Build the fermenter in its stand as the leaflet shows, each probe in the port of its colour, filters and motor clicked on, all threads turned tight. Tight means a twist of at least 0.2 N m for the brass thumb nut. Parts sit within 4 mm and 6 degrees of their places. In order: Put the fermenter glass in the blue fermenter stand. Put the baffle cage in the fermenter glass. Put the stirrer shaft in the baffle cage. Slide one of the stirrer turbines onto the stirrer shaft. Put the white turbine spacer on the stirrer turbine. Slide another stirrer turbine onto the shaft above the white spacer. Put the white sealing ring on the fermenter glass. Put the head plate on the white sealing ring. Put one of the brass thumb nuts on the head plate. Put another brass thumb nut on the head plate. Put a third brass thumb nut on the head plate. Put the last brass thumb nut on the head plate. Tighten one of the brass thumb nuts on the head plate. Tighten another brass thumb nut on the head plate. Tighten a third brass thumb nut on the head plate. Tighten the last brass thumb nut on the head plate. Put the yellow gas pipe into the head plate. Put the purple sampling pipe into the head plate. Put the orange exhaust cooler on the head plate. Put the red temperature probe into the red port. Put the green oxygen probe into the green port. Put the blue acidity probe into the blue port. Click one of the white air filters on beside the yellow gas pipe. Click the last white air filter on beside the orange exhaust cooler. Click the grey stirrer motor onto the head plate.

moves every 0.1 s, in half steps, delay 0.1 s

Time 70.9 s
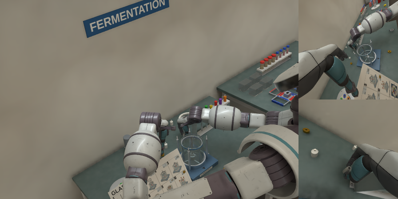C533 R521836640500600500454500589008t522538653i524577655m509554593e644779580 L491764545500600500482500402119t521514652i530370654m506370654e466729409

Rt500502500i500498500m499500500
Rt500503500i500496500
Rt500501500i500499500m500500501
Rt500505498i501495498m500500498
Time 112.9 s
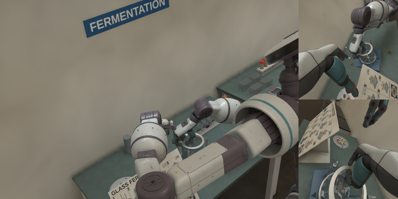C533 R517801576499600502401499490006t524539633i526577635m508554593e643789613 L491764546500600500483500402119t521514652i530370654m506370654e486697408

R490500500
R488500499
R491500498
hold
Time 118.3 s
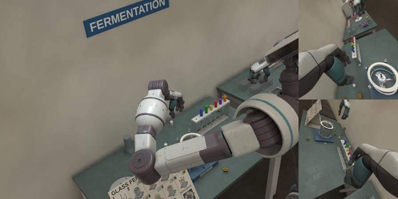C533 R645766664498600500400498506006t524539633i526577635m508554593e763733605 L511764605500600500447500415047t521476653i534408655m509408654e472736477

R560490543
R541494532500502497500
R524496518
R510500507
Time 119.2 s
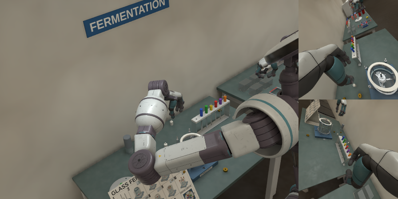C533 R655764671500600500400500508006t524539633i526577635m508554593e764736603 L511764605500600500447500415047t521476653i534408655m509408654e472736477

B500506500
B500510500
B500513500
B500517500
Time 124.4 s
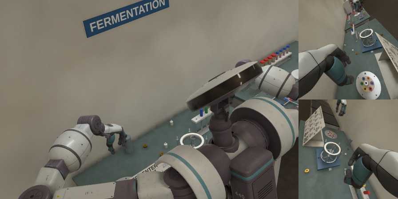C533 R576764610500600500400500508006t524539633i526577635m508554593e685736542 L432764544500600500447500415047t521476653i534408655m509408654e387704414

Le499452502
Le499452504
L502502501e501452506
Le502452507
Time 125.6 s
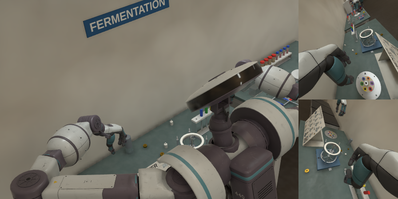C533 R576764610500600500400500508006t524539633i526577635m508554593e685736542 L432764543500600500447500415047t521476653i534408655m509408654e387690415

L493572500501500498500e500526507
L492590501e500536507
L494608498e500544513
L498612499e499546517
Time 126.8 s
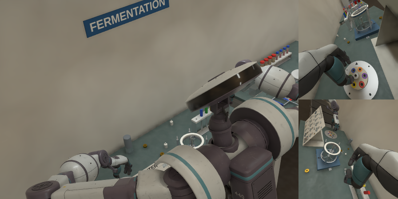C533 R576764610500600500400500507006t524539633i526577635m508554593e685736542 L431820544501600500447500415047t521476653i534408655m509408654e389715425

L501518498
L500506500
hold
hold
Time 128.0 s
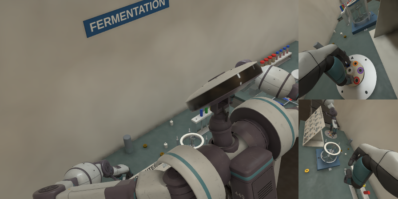C533 R576764610500600500400500508006t524539633i526577635m508554593e685736542 L430836543500600500447500415043t521474653i534410655m509410654e391722429

Lt500489500i500510500m500510500
L500502500t500497500i500501500m500501500
Lt502485496i499507498m499507498
Lt500499500i500503500m500502500
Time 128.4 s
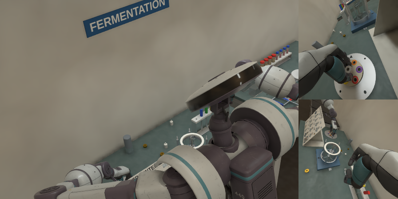C533 R576764610500600500400500507006t524539633i526577635m508554593e685736542 L430837543500600500447500415026t521464653i533417654m509417654e391723429

Lt500503500m500504500
Lt500496499i500501500m500501500
Lt502478493i499508497m500508496
Lt504467488i498514495m499514494
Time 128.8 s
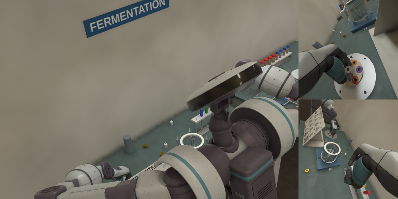C533 R576764610500600500400500508006t524539633i526577635m508554593e685736542 L430837543500600500447500415022t521463652i533420654m509420653e391723429

Lt503473491i498511496m499511495
Lt503471490i498513496m499513495
Lt504468487i498515495m500514494
Lt504466486i498516495
Lt504464485i497519494m500517493
hold
L502488501t503467487i497517494m499516493
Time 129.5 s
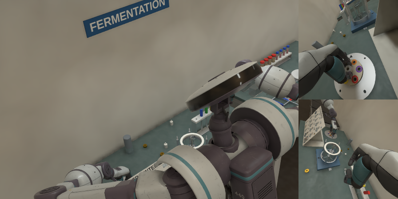C533 R576764610500600500400500508006t524539633i526577635m508554593e685736542 L430837543500600500447500415019t522461652i534420654m509421653e391723429

L502470501t503470489i497515495m499514494
L505440506t502474491i498514496m500513495e492464494
L510408513t503470489i498516495m500514494e491446496
L523388523500506500500t503466486i497519493m500516493e492448504
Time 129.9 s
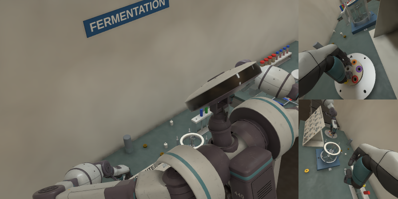C533 R576764610500600500400500508006t524539633i526577635m508554593e685736542 L431831544500600500447500415019t522461652i534420654m508421654e389717428

L534392531500518500500t504465485m499517492e497462520
L546406542498530499500e502476540
L553418553498536499500e508486559
L558426559500538500500e512492573
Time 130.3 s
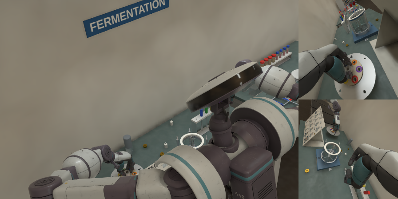C533 R576764610500600500400500508006t524539633i526577635m508554593e685736542 L438811550500600500435500424019t522460652i534420654m508422654e390712434

L562434560500540500500e516494581
L561434562501540498500e521494584
L563434563501538498500e526492588
L565436560500538500500e529492590
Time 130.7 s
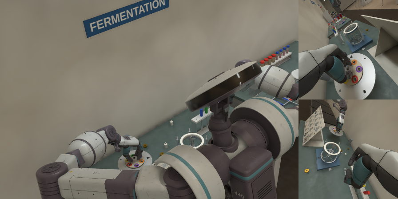C533 R576764610500600500400500507006t524539633i526577635m508554593e685736542 L450798563500600500417500444019t522460652i534420654m508422654e394711451

L569438558500538500500e535492592
L573442553498540499500e539490590
L578444550500540500500e543488591
L584450542500538500500e546490588
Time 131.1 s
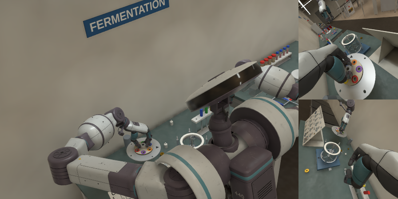C533 R576764610500600500400500507006t524539633i526577635m508554593e685736542 L464787575500600500405500470019t522460652i534420654m508422654e402709470

L589454535500538500500e548490585
L594458529500538500500e554490581
L599466523500538500500e556492578
L602474515500538500500e558494575
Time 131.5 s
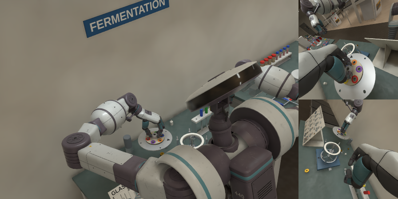C533 R576764610500600500400500507006t524539633i526577635m508554593e685736542 L482779582500600500400500497019t522460652i534420654m508422654e412708487

L604480509500538500500e559496571
L604482502500540500500e562498567
L604482499501540498500e566498566
L604486499500538497500e570498564
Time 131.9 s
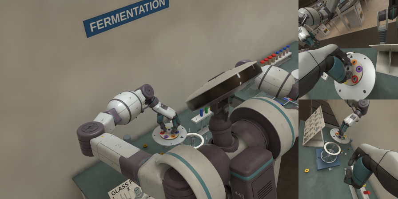C533 R576764610500600499400500507006t524539633i526577635m508554593e685736542 L504776584500600500403500525019t522460652i534420654m508422654e425708501

L604486499500536500500e573498563
L595496497500534500500e570502556
L577508498500526500500e560508543
L550516498500516500500t503466486i497520493e542512527
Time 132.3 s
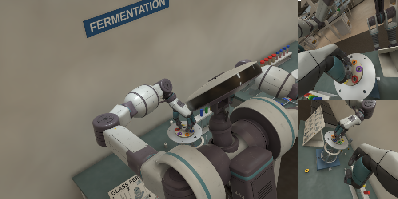C533 R576764610500600499400500508006t524539633i526577635m508554593e685736542 L524776583500600500412500548019t522460652i534420654m508422654e439708512

L522522497e522514514
L505516496e508510503
L498504499e502504501
Le500498500
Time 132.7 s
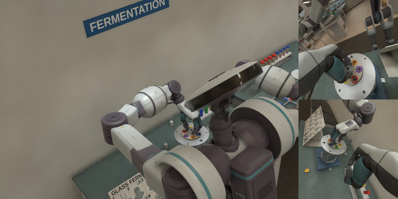C533 R576764610500600500400500507006t524539633i526577635m508554593e685736542 L529781583500600500415500552018t521460652i535420654m508421654e442711514

hold
hold
hold
hold
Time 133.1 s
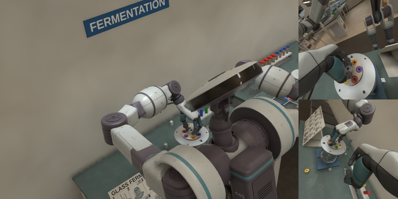C533 R576764610500600500400500508006t524539633i526577635m508554593e685736542 L529781583500600500415500552018t521460652i535420654m508421654e442711514

hold
L500492497
L500492497
hold
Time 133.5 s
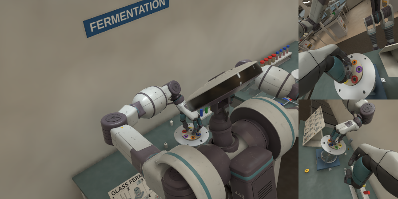C533 R576764610500600500400500508006t524539633i526577635m508554593e685736542 L529780583500600500415500552018t521460652i535420654m508421654e442711513

hold
L500496500
L500500500498500499500
L500504500500498497500
L500506500500498497500
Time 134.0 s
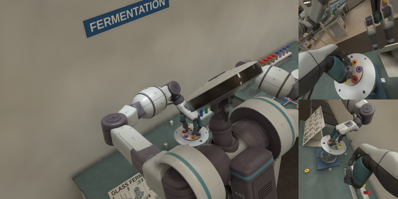C533 R576764610500600500400500508006t524539633i526577635m508554593e685736542 L529782583501600500414501552018t521460652i535420654m508421654e442712513

L500504500500498497500
L500504500
L500504500
L500504500e500500500
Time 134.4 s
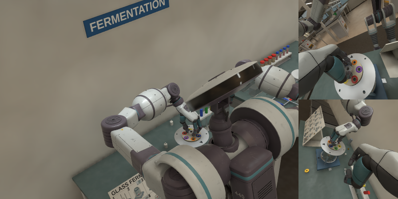C533 R576764610500600500400500508006t524539633i526577635m508554593e685736542 L528784584502600499414502551018t521460652i535420654m508422654e442714513

L501504498e502500501
L501504498e500502500
L500504497e500504500
L498506499e500504500
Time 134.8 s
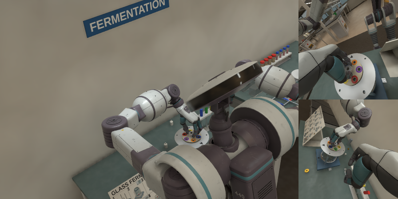C533 R576764610500600499400500508006t524539633i526577635m508554593e685736542 L529786583502600499414502551018t521460652i535420654m508421654e442715513

L498504499e502502501
L501504498e502502501
L501504498e502502501
L500504500e502504501
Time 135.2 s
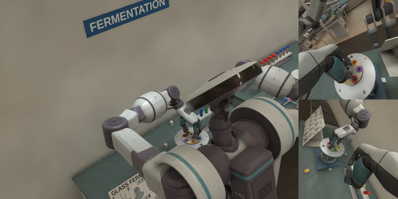C533 R576764610500600499400500508006t524539633i526577635m508554593e685736542 L529789583502600499414502551018t521460652i535420654m508421654e442716513

L500504500e502504501
L500504500e502504501
L501504498e500502500
L498504499e500502500
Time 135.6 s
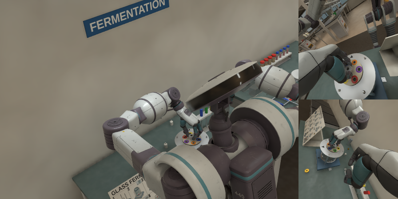C533 R576764610500600500400500508006t524539633i526577635m508554593e685736542 L529791584502600499414502551018t521460652i535420654m508422654e443718513

L500504497e501502498
L500504500e503502500
L500494500i496520492e500502500
Le497502500
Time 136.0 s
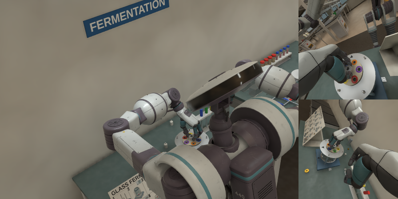C533 R576764610500600500400500508006t524539633i526577635m508554593e685736542 L529792583502600499414502551018t521460652i534421654m508422654e443718513

hold
hold
hold
hold
L500500497t502482494i498510497m500509497
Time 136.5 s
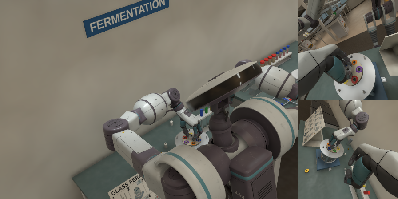C533 R576764610500600500400500508006t524539633i526577635m508554593e685736542 L529792583502600500414502551019t521460652i534420654m508422654e443719513

Lt501500500i500500501m500501500
Lt500501500i500499500m500499500
L500500500
Lt500500499i500499499m500499499
Lm500499500
Lt500504500i500495500m500495500
Lt500511500i499490500m501490500
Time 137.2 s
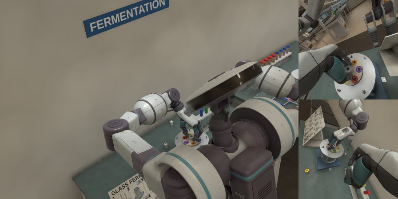C533 R576764610500600500400500508006t524539633i526577635m508554593e685736542 L529792583502600499414502551024t521463652i535418654m508419654e443719513

Lt500512501i499490501m501489501
Lt500507501i499495501m501495501
Li500500501
Li500502500
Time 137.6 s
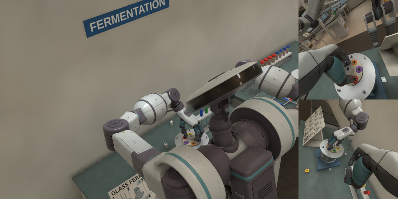C533 R576764610500600500400500508006t524539633i526577635m508554593e685736542 L529792583502600499414502551044t521474653i534409655m509410655e443719513

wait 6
L500486503
L500472503
L500468500
L500476497e494482501
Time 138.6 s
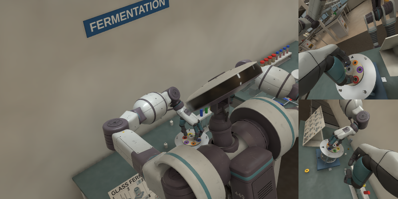C533 R576764610500600500400500508006t524539633i526577635m508554593e685736542 L529788584502600499414502551044t521474653i534409655m509410655e442717513

hold
hold
hold
hold
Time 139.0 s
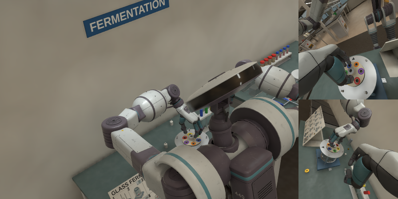C533 R576764610500600500400500508006t524539633i526577635m508554593e685736542 L529786583502600499414502551044t521474653i534409655m509410655e442715513

L500498500
Lt500504501i499495501m500505497
Lt500516502i496482502m498521484
Lt500529501i493472501m498530465
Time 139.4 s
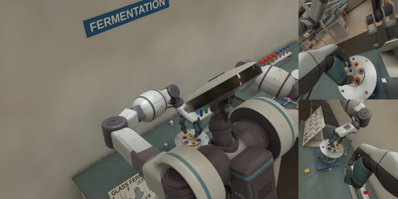C533 R576764610500600500400500508006t524539633i526577635m508554593e685736542 L529786583502600499414502551049t521480654i532402656m508418649e442715513

Lt501532498i492471498m500528448
Lt501523496i493480495m501515462
Li495490497m501504478
Lm501500491
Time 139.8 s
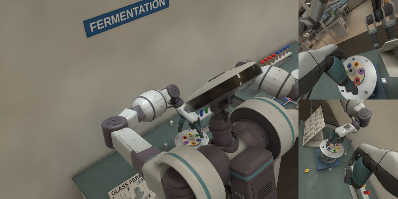C533 R576764610500600500400500508006t524539633i526577635m508554593e685736542 L529786583502600499414502551082t522512652i523372653m508446598e442715513

hold
hold
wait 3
L491494506500496500500t500491502i500503501
L480486510501494498500t499487502i499506502
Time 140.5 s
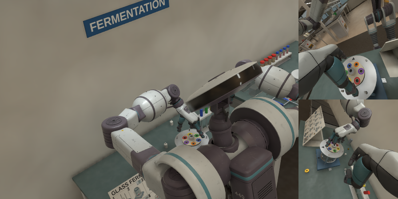C533 R576764610500600500400500508006t524539633i526577635m508554593e685736542 L529786583502600499414502551084t522513652i522371653m509446593e442715513

L468476516503492500500t499485501i499509501
L458470518503488500500t500488500i500510501
L448462525504486498500t500490500i500510500e471476482
L441460528504484498500t500491500i500510500e467474480
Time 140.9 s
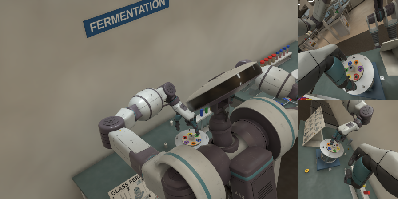C533 R576764610500600500400500508006t524539633i526577635m508554593e685736542 L521781587502600501410502544061t521496653i521383655m509446593e437712510

L436464531506484499500t500490500i500510500e470478480
L431476530506482499500t500489500i500510500e471486478
L429488534506482499500t500490500i500510500e475492481
L429502534504484498500t500491500i500511500e478502483
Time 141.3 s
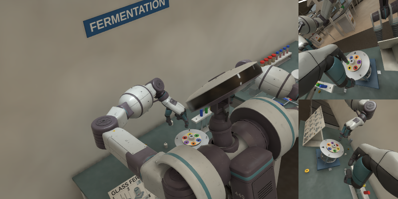C533 R576764610500600500400500508006t524539633i526577635m508554593e685736542 L508774593503600505406501534042t521483653i521396655m509446593e431709506

L433522532504484498500t500492500i500511500e483514487
L436532531504484501500t500494500i501510500e484516485
L441542528506482502500t501493499i501509499m500500499e487520485
L449554524504484501500t500502500i500501500m500500501e491526486
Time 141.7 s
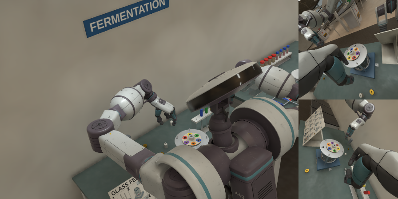C533 R576764610500600500400500508006t524539633i526577635m508554593e685736542 L494779600503600508403501523026t521474653i522409655m509446593e428712503

L454562520506486499500t500500501i500501500m500500501e493530487
L461566518504488501500t500491498i501510498m500500499
L469572514504492501500t502476494i504524494m500501496
L479576511t500501500i500498501m500499500
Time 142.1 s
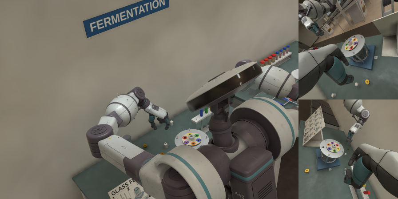C533 R576764610500600500400500508006t524539633i526577635m508554593e685736542 L485792604502599511401501513016t522468652i523417653m509446592e428720501

L490580507m500500502e518540503
L498580503e521536506
L500578500i499496500e520538503
L501578498e522542504
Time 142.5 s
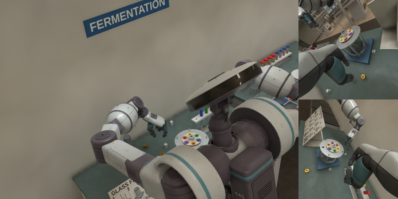C533 R576764610500600500400500508006t524539633i526577635m508554593e685736542 L483808606502599512401501513022t521472653i523412655m509446593e432728502

L500572500e520538503
L500564500e520532503
L500552500e518528503
L500542500e516522502
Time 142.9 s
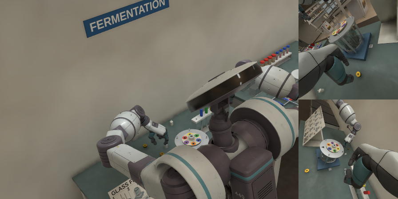C533 R576764610500600500400500508006t524539633i526577635m508554593e685736542 L483822606502599512401501513023t521472653i522412655m509446593e436735503

L500530500
L500520500
hold
L501506498
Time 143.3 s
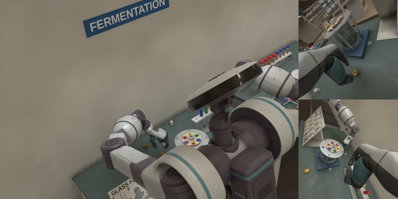C533 R576764610500600500400500508006t524539633i526577635m508554593e685736542 L483828606502599512401500513023t521472653i522412655m509446593e438738503

hold
hold
L500518500
L502538501
L503552500
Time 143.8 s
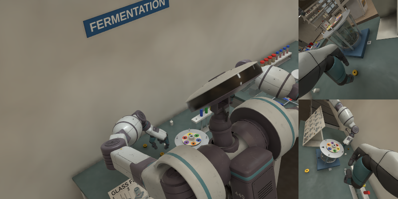C533 R576764610500600500400500508006t524539633i526577635m508554593e685736542 L483830606502599512401500513023t521472653i522412655m509446593e440740504

L503548502499498502500t500496500i500501500
L500542500t500493500i500504500
L500532500500500500500
L498518499t500496500i500505500e508504503
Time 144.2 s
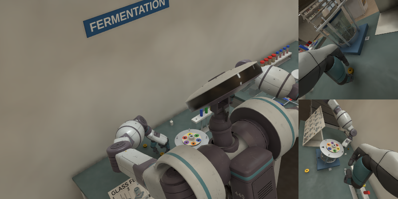C533 R576764610500600500400500508006t524539633i526577635m508554593e685736542 L484840606501599511401500512017t521468653i522414655m509446593e445745505

L500508500t500498500i501505500
Lt500497499i500503499m500500499
Lt501492498i501507498m500500496
Lt501488497i502510497
